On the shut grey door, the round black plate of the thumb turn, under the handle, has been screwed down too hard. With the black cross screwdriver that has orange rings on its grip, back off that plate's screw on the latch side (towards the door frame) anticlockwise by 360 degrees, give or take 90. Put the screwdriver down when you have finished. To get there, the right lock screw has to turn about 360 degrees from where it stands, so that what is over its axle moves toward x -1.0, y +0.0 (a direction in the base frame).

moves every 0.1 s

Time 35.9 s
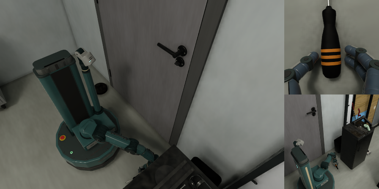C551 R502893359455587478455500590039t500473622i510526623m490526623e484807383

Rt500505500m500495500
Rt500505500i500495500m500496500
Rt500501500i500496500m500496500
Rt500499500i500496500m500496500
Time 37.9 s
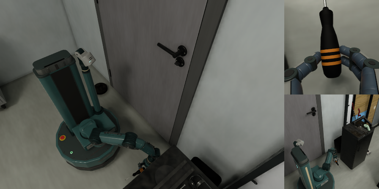C551 R502863359456587478455500590025t500479622i510518623m490519623e482778380

hold
hold
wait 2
R500497500
R500494500e501497500
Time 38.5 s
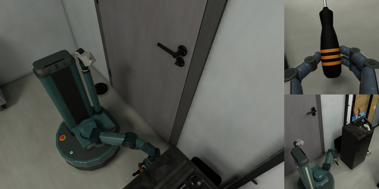C551 R502863359455587478455500590025t500479622i510518623m490519623e482778380

R499491500e501493500
R499488500e500489500
R500485500e500487500
R500482500e500484500
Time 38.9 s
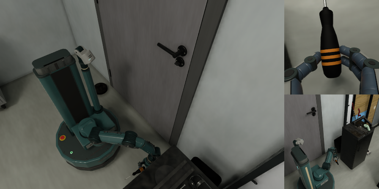C551 R502858359455587478455500590025t500479622i510518623m490519623e482773380

R500479500e501482500
R500476500e500479500
R499474500e500475500
R499473500e500474500
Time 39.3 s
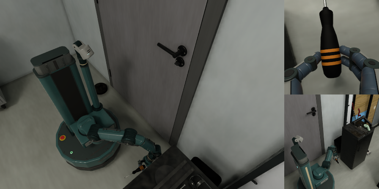C551 R502848359455587478455500590025t500479622i510518623m490519623e482764380

R500474500e500478500
R500477500e501481500
R500479500e500480500
R500479501e501480501
